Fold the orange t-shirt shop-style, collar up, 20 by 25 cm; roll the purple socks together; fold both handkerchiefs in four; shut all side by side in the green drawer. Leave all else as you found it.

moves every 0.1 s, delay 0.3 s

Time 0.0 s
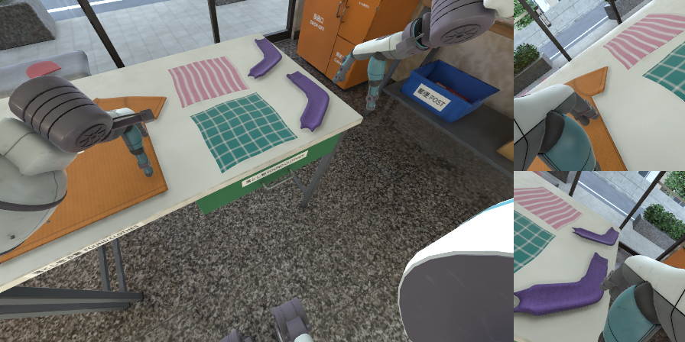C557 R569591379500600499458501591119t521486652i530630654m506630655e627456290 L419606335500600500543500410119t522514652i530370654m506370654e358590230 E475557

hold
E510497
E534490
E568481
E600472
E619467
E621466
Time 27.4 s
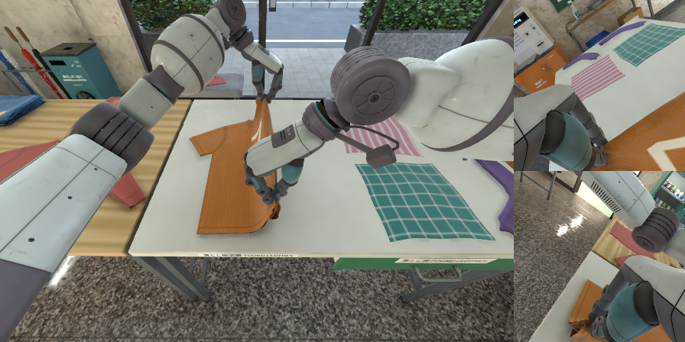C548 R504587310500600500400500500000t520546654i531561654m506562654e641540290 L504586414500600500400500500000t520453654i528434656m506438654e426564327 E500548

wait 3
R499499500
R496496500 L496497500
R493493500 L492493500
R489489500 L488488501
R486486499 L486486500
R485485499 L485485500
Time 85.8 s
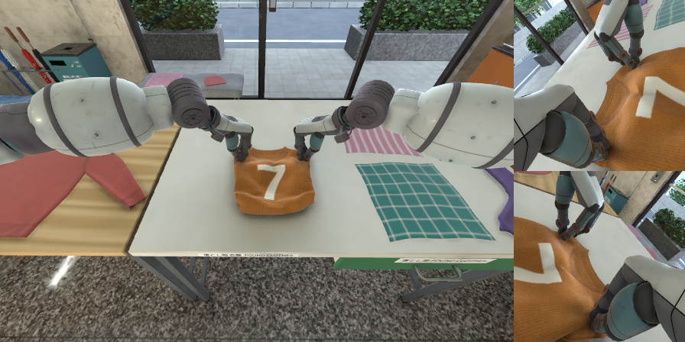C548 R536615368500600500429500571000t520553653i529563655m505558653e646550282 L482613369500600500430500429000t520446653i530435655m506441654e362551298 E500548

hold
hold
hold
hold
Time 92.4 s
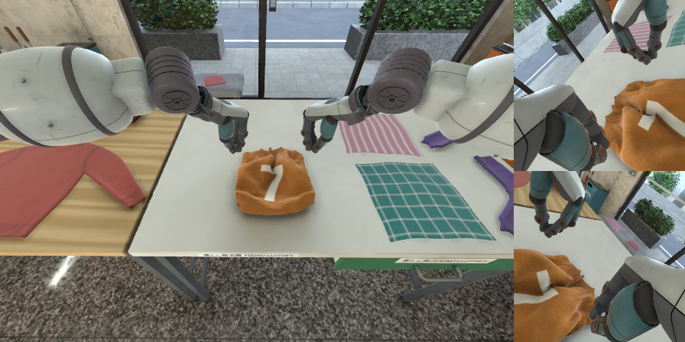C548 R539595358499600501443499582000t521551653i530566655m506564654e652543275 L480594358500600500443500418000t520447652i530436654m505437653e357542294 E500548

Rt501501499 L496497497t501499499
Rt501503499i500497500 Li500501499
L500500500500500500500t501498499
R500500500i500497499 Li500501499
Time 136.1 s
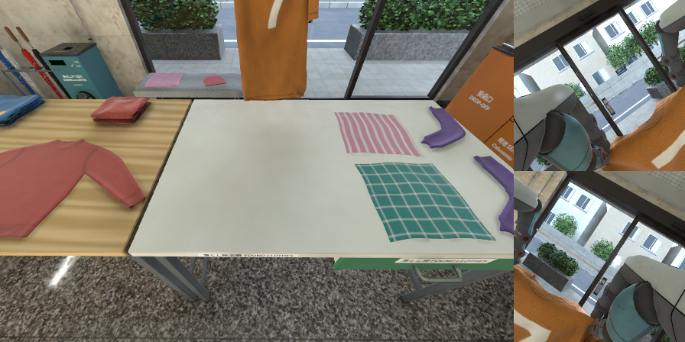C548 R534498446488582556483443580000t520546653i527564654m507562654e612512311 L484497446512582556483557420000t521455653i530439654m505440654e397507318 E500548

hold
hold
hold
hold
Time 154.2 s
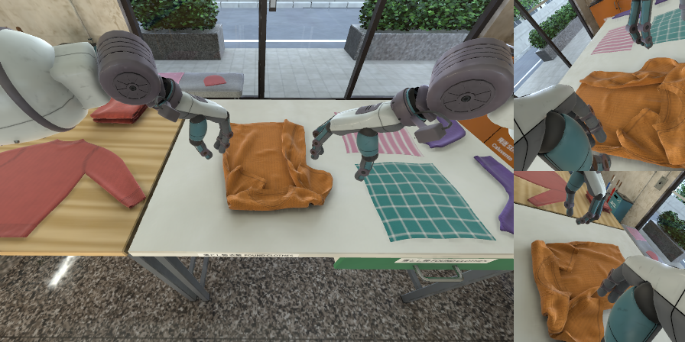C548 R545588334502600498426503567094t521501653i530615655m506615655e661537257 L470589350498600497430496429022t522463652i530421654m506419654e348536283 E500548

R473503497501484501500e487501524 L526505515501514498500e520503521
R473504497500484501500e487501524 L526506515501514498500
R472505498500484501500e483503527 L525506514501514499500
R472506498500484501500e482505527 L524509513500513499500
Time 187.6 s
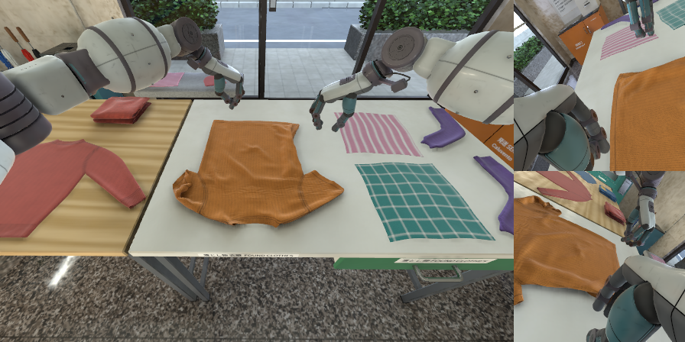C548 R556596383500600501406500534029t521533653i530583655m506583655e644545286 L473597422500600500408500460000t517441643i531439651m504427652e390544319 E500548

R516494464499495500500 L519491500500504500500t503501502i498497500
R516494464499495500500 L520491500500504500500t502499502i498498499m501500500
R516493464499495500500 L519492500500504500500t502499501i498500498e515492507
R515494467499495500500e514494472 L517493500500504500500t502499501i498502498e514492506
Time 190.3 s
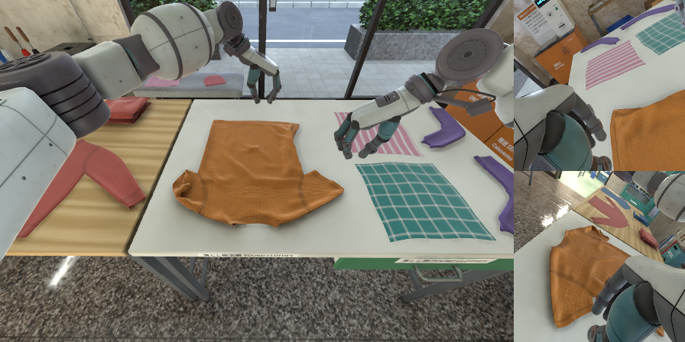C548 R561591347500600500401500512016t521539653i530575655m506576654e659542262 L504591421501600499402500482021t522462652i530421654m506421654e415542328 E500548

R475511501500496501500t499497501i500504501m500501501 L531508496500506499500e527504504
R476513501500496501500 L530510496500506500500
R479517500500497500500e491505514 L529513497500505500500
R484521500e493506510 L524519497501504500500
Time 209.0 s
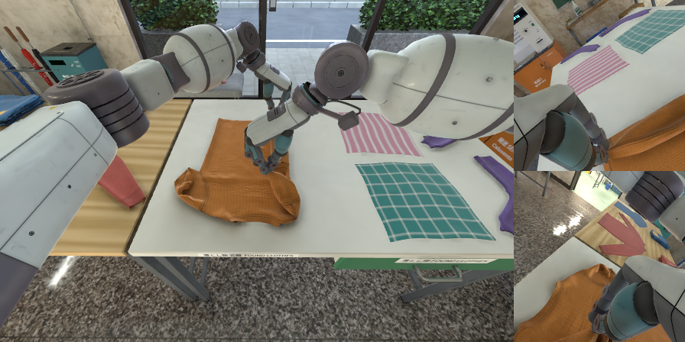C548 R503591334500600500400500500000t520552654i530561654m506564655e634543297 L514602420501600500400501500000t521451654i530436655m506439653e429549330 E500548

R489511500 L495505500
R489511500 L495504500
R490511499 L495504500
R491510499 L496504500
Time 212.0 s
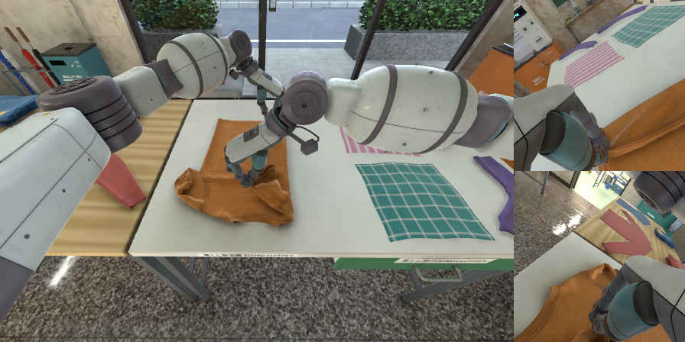C548 R491604333500600500400500500000t520552654i530561654m506565655e625550304 L508607420501600500400501500000t521451654i530436655m506439653e424551329 E500548

R494510499 L496505500
R494510499 L496505499
R495508500 L497504499
R496505500 L498503500
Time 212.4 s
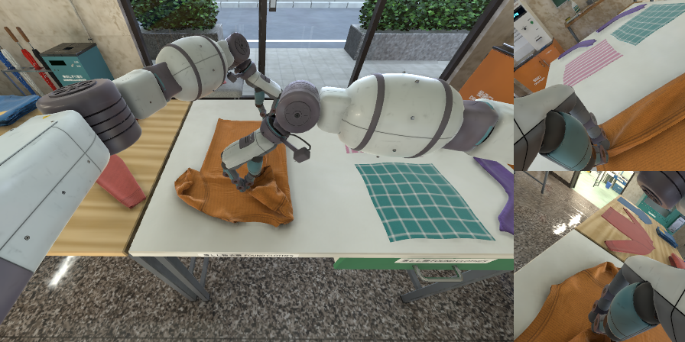C548 R488608333500600500400500500000t520552654i530561654m506565655e623551306 L507609420501600500400501500000t521451654i530436655m506439653e423552329 E500548

R498502499
hold
hold
hold
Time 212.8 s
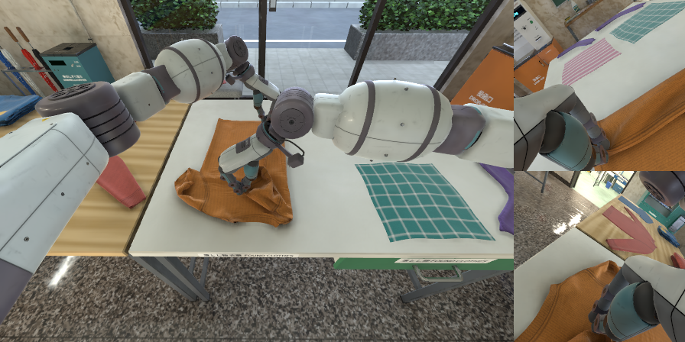C548 R486611333500600500400500500000t520552654i530561654m506565655e621553307 L505611420501600500400501500000t521451654i530436655m506439653e422554329 E500548

hold
R499500500t506534485i498479490m501489494 L499500500t505466485m501508495
R497500500t504523490i499491496m500495496 L497500500t504476490i499514493m500502497
R496500500t502500497i500506499m500507498 L496500500t502497497i499497498m500490500
R496500500t502486500i500516500m500513499 L496500500t501512499i499486499m500486500
R496500500t501481501i500516501m500515501 L496500500t501516501i499482501m500483502
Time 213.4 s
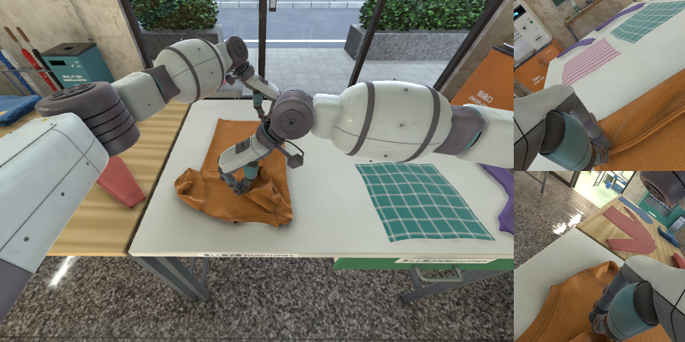C548 R486611333500600500400500500000t520552654i530561654m506565655e621553307 L505611420501600500400501500000t521451654i530436655m506439653e422554329 E500548

R496500500i499513501 L495500500t501516501i500486500m500487501
R495500500t500493500m500504501 L495500500t500506501i500495500m500494501
R495500500 L495500500i500501499
R495500500 L496500500
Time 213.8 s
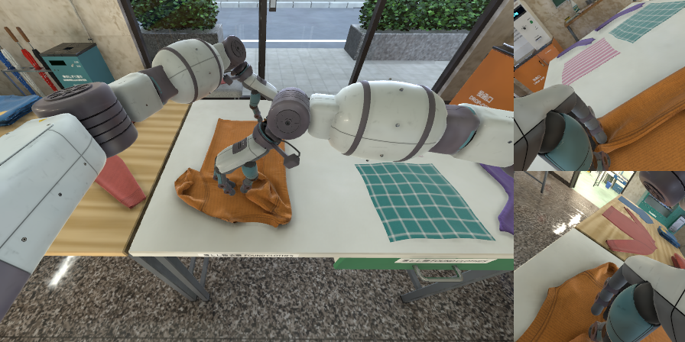C548 R484611333500600500400500500018t521539653i530577655m506579654e620553308 L504611420501600500400501500019t522462653i529420655m506423654e421554328 E500548

R496500501 L496500501
R496500501 L496500500
R496500500 L495500500e496497500
R495500499e496497504 L495500500e496497500
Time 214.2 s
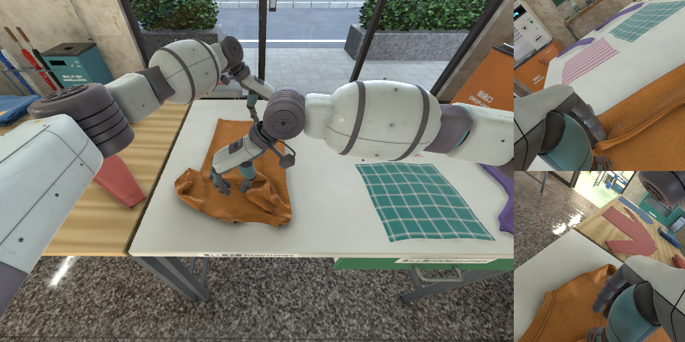C548 R482611333500600501400500500024t521535653i529580655m506581655e618554309 L502611420501600500400501500025t522465653i530419654m506419654e420554328 E500548

R495499500 L495498500e497498500
R496495500 L494496500e495499498
R498490500 L492491500e494495500
R499485499 L489487500
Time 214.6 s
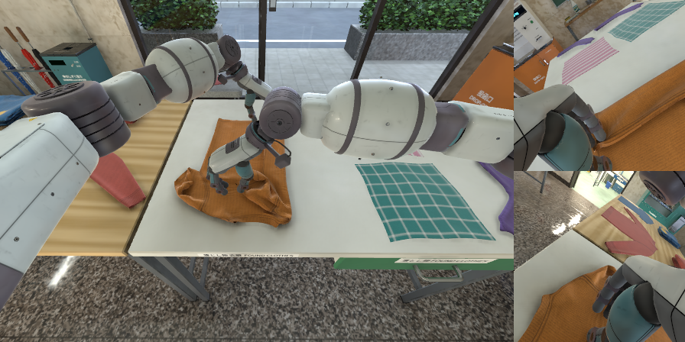C548 R480611332500600500400500500024t521535653i529580655m506581655e617553310 L500610420501600500400501500025t522465654i530419654m506419654e418553328 E500548

R499481500 L487482500
R498479500 L484479500
R497478500 L479478500
R496478500 L472478500
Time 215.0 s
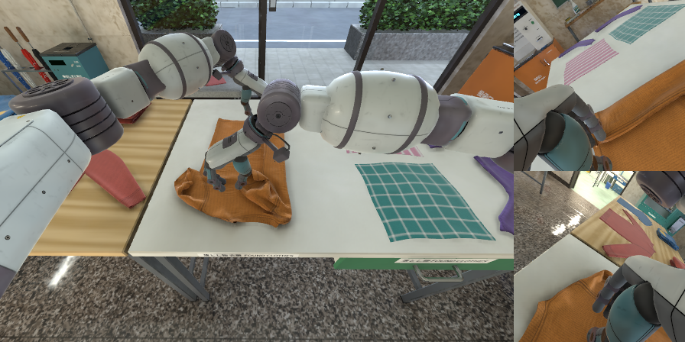C548 R479606332499600501400499500024t521535653i529580655m506581655e616551311 L496606420501600500400501500025t522465654i530419654m506419654e415551327 E500548

R496479500e496487504 L468479500e481488495
R496482500e496487504 L468482501e483489495
R496486500 L473486500e486492496
R497491500 L480492500e489496496
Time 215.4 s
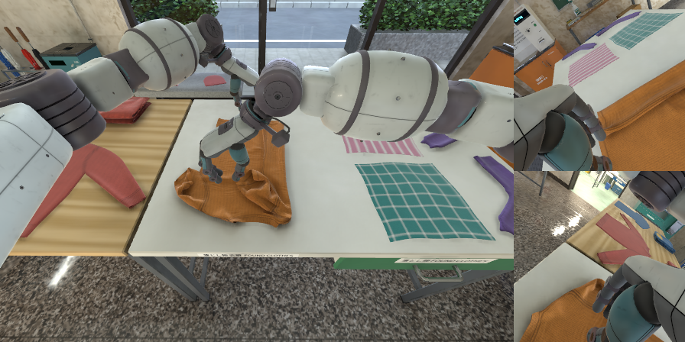C548 R478597333500600501400500500024t521535653i529580655m506581655e615547312 L486597420501600501400501500025t522465654i530419654m506419654e409548326 E500548

R498494500 L485494500e493496499
R499497500 L492497500499500500500
hold
hold
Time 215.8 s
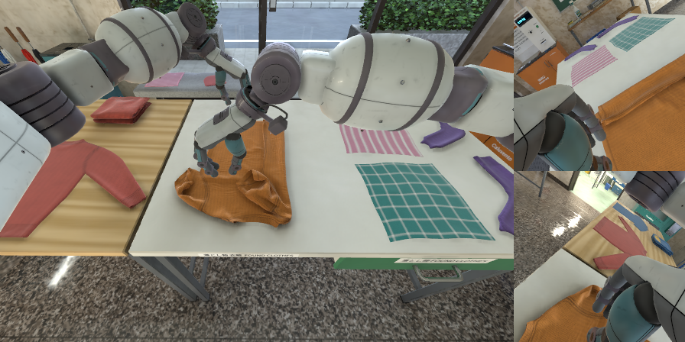C548 R476591333500600501400500500024t521535653i529580655m506581655e613543313 L475592420502600501400502500025t522465654i530419654m506419654e402544324 E500548

hold
R494501502t500499500i500502500m500501500 L496502501t500498500i500501500m500501500
R486501503t500498500m500502500 L493504502t500496499
R479502504 L490506503t500493498i500503499m500502499
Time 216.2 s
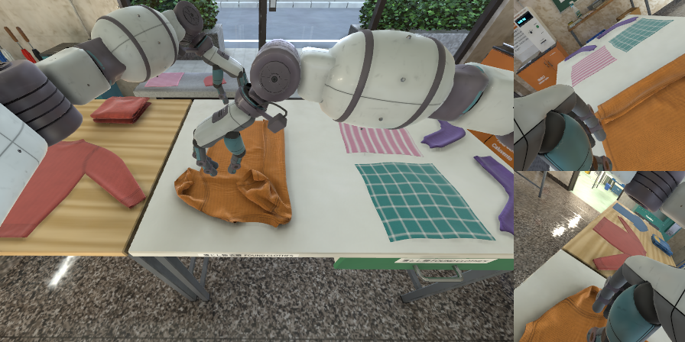C548 R476591333500600501400500500024t521535653i529580655m506581655e613542313 L474591420502600500400502500025t522465654i530419654m506419654e401544324 E500548

R475502505 L488507503t499500500i500501500m500501500
R473502506e475499513 L487508503
R472502507e473498513 L487509503t500503501
R471502507e474500512 L488510503
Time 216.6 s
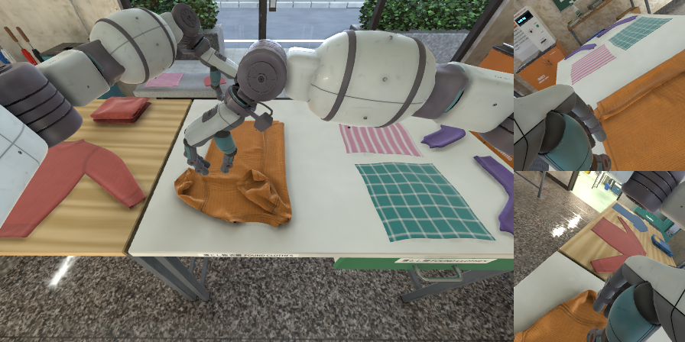C548 R470591334500600500400500500028t521534653i530582655m506582655e608543316 L471593421502600500400502500018t522460652i530421654m506421654e401544323 E500548

R471503506e474502511 L489511502
R472504506e474502510 L491512502
R473506507e474502509 L493514501
R475511506e475504508 L497516501
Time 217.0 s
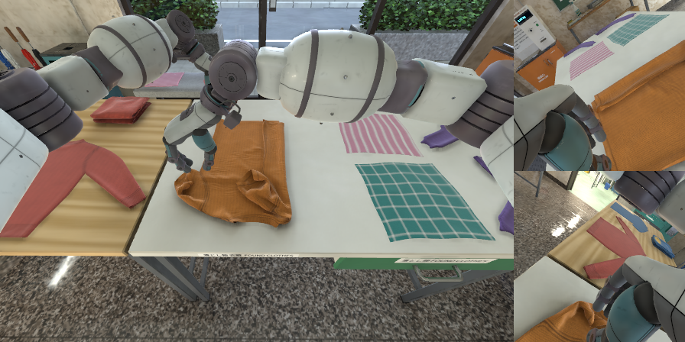C548 R458592337500600500400500500028t521534653i530582655m506582655e597543322 L465597422502600500400502500021t521463653i530421654m506421654e400546323 E500548

R478517505 L499517500
R486524503 L500516500
R494527502 L500515500
R499526500 L501514500
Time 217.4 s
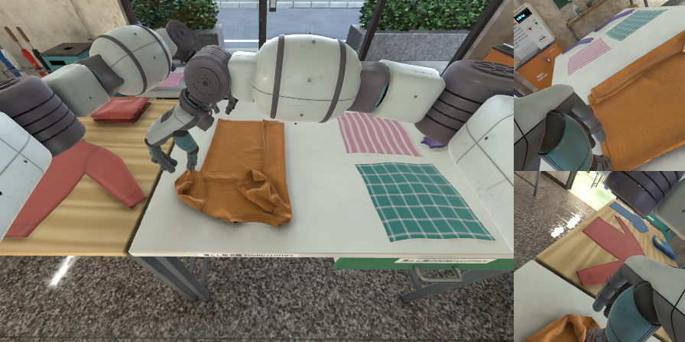C548 R446596340500600500400500500028t521534653i530582655m506582655e585544326 L463603422502600500400502500021t521463653i530421654m506421654e400549323 E500548

R500523500e499510499 L501513500
R501520500 L500510500
R500515500 L500508500
R500508500 L500504500
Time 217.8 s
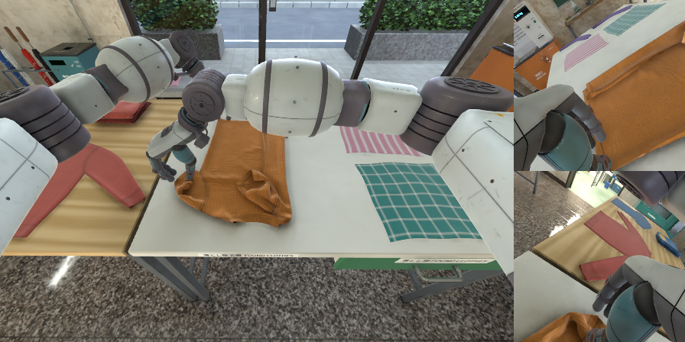C548 R443607340500600500400500500028t521534653i530582655m506582655e582550327 L463609422502600500400502500021t521463653i530421654m506421654e400553322 E500548

hold
hold
R500503500 L500503500
R500506500 L500507500
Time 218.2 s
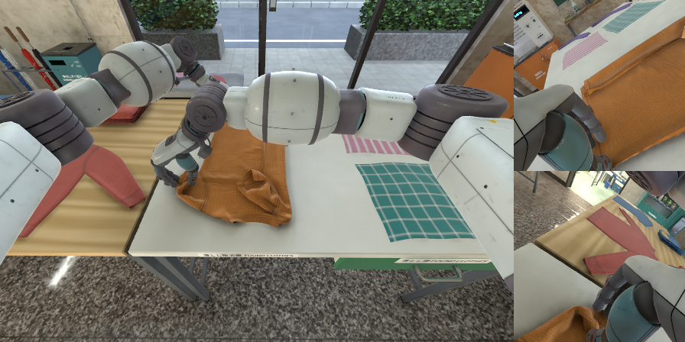C548 R444612340500600500400500500028t521534653i530582655m506582655e582553326 L463612422502600500400502500021t521463653i530421654m506421654e401554322 E500548

R500507500 L500508500
R500506500 L500506500
hold
Lt500501500
Lm500499500
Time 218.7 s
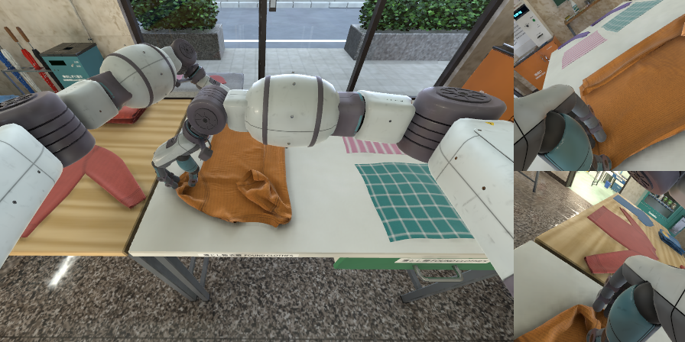C548 R444614340500600501400500500028t521534653i530582655m506582655e582554326 L463614422502600500400502500021t522463653i530421654m506421654e401555322 E500548

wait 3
R500501501 Li501500501
hold
hold
R500501501
Li500499500
Li500498500m500500501
hold
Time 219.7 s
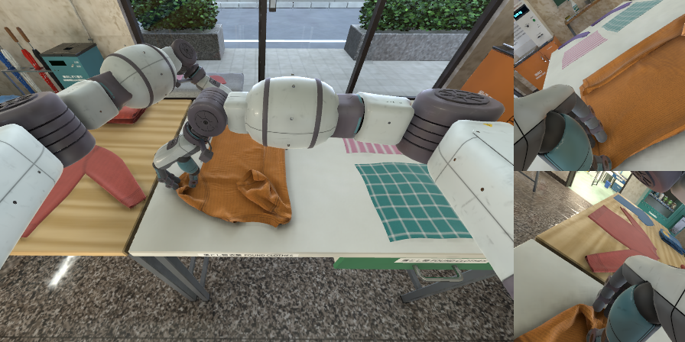C548 R444615340500600501400500500028t521534653i530582655m506582655e582555326 L463614423502600500400502500021t521463653i530422655m506421654e401555322 E500548

R500503501
R500504501
Rt500500501
Lm500499500
Lt500501501
Ri501501499
Rt500504500i500496500m500496500 Lt500497500i500503500m500504500
R502504501t500507500i500495500m500495500 L501505501t500494500i500505500m500505500
R503504501i500496500m500495499 L503504501i500505500m500505500e501498500
R503504501t500507500i500495500m500495500 L504504500t500495500i500505500m500505500
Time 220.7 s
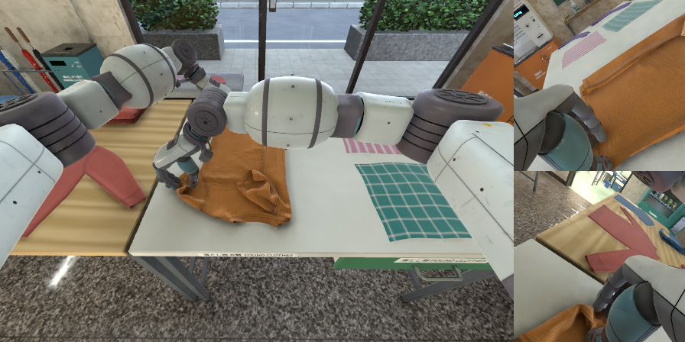C548 R444615340500600501400500500028t521534654i530582654m506582655e581555326 L463614423502600500400502500022t521463654i530421655m506421655e401556323 E500548

R503504501t500506499i500495500m500495500 L503505500t500495500i500505500m500505500
R503504500t500506499i500495500 L503504501t500495500i500505500m500505500
R503504500t500506500i500494500m500495500 L503504501t501494500i500505500m500505500
R503504501t500504500i500494500m500495500 Lt501494500i500506500m500505500
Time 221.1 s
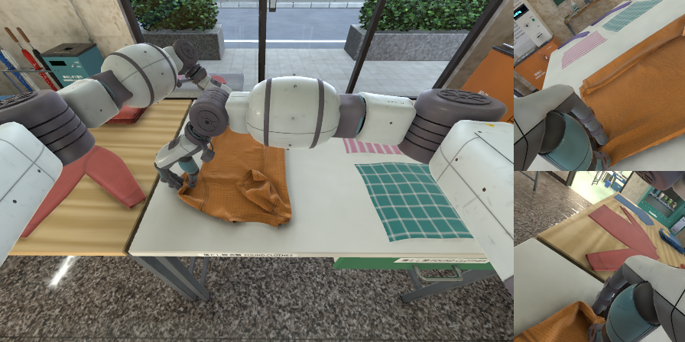C548 R445615341500600501400500500015t522541654i530576655m506576654e582555326 L464614423501600500400501500009t521457654i530427655m506428655e401555323 E500548

R503503501t500504500i500494500m500495500 L501504500t501494500i500505500m500505500
R502504500t500505500i500494500m500495500 Lt500493499i500506499m500505499
R502504500t500505500i500493500m500494500 L500505501t500496499i500506499m500506500
Rt500506500i500492499m500494500 Lt502484495i499510497m500504498
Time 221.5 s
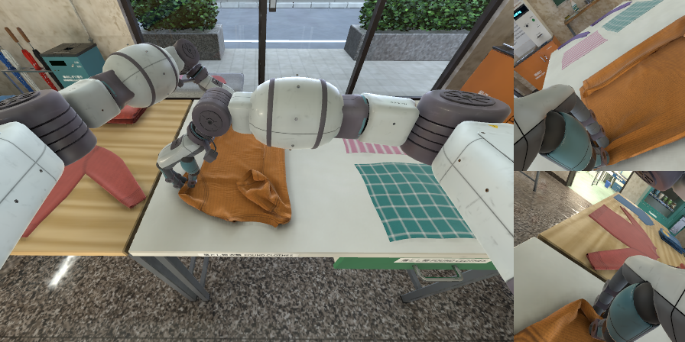C548 R446615341500600501400500500003t522547654i530569655m506570655e583555326 L465614423501600500400501500000t521453654i530433655m506433655e402555323 E500548

R501504501t500501499i500496498m500493499 Lt503471489i498518493m501508496
Rt501511497i499490497m500496498 Lt504461483i498523489m501511493
Rt502524491i499482493m501493495
Rt504535486i498475490m501490494
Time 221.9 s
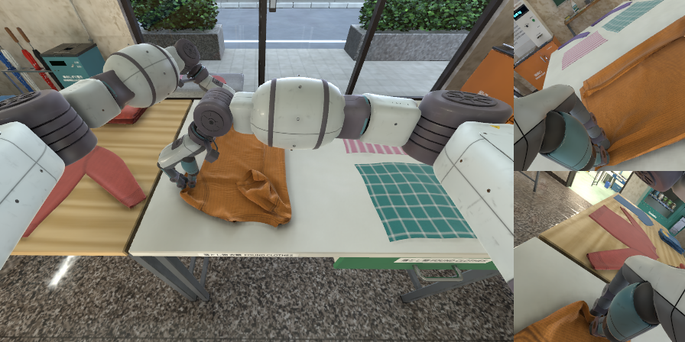C548 R446615340499600501400499500000t521548655i530566656m506566656e584555325 L465614423502600500400502500000t521452654i530435655m506437655e402555323 E500548

Rt504538483i498474488m501489494
Lm502510495
hold
hold
